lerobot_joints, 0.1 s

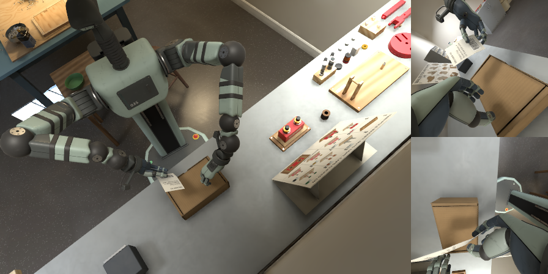R joints 138 38 42 130 25 -9 137, 443 -71 185, 58 71 -39, -43 -14 -89, 25, tips 12 23 105, 18 50 106, 3 71 105, -10 52 102. L joints 122 28 40 93 13 -34 -92, 520 89 138, 1 0 -100, -11 99 0, 40, tips 12 -13 104, 18 -65 105, 4 -66 105, -11 -66 102. Torso joints 773. Base. Camera 903 20 1170, -46 11 -88, 49 86 -15
{"right_j1.pos": 137.8, "right_j2.pos": 38.0, "right_j3.pos": 41.6, "right_j4.pos": 129.6, "right_j5.pos": 25.2, "right_j6.pos": -8.5, "right_j7.pos": 137.1, "right_grip.pos": 31, "right_thumb_x.pos": 12.5, "right_thumb_y.pos": 23.0, "right_thumb_z.pos": 104.5, "right_index_x.pos": 18.0, "right_index_y.pos": 49.8, "right_index_z.pos": 105.8, "right_middle_x.pos": 3.4, "right_middle_y.pos": 71.3, "right_middle_z.pos": 105.2, "right_ring_x.pos": -10.3, "right_ring_y.pos": 52.0, "right_ring_z.pos": 102.2, "left_j1.pos": 121.7, "left_j2.pos": 27.8, "left_j3.pos": 39.7, "left_j4.pos": 92.8, "left_j5.pos": 12.6, "left_j6.pos": -33.5, "left_j7.pos": -91.6, "left_grip.pos": 49, "left_thumb_x.pos": 12.5, "left_thumb_y.pos": -13.3, "left_thumb_z.pos": 104.5, "left_index_x.pos": 17.8, "left_index_y.pos": -65.3, "left_index_z.pos": 105.4, "left_middle_x.pos": 3.9, "left_middle_y.pos": -65.6, "left_middle_z.pos": 105.1, "left_ring_x.pos": -10.6, "left_ring_y.pos": -65.8, "left_ring_z.pos": 102.2, "t1.pos": 772.6, "forward.pos": 0.0, "left.pos": 0.0, "turn_left.pos": 0.0}

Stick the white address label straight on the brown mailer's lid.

{"right_j1.pos": 134.4, "right_j2.pos": 32.4, "right_j3.pos": 44.2, "right_j4.pos": 126.9, "right_j5.pos": 23.8, "right_j6.pos": -5.9, "right_j7.pos": 140.5, "right_grip.pos": 23, "right_thumb_x.pos": 12.5, "right_thumb_y.pos": 27.0, "right_thumb_z.pos": 104.5, "right_index_x.pos": 18.0, "right_index_y.pos": 43.8, "right_index_z.pos": 105.8, "right_middle_x.pos": 3.6, "right_middle_y.pos": 70.7, "right_middle_z.pos": 105.4, "right_ring_x.pos": -10.3, "right_ring_y.pos": 47.0, "right_ring_z.pos": 102.2, "left_j1.pos": 121.7, "left_j2.pos": 27.8, "left_j3.pos": 39.7, "left_j4.pos": 92.8, "left_j5.pos": 12.6, "left_j6.pos": -33.5, "left_j7.pos": -91.6, "left_grip.pos": 49, "left_thumb_x.pos": 12.6, "left_thumb_y.pos": -12.9, "left_thumb_z.pos": 104.5, "left_index_x.pos": 17.8, "left_index_y.pos": -65.9, "left_index_z.pos": 105.4, "left_middle_x.pos": 3.8, "left_middle_y.pos": -65.4, "left_middle_z.pos": 105.1, "left_ring_x.pos": -10.6, "left_ring_y.pos": -66.3, "left_ring_z.pos": 102.2, "t1.pos": 772.6, "forward.pos": 0.0, "left.pos": -0.1, "turn_left.pos": 0.0}
